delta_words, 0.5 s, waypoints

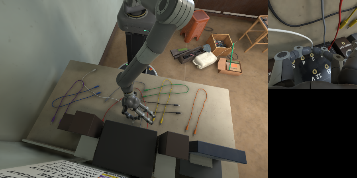R 3 817 176, 18 76 -62, 91 -37 -19, 4, tips 0 -17 158, 30 123 157, 0 10 162, -30 124 157. Base. Camera 863, 0 90 43, 100 0 0

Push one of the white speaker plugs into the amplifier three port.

R left 4 near 30 tipnear 3 ccw 4 close 4t500508495i500500500m500488492r500502499 B501500500
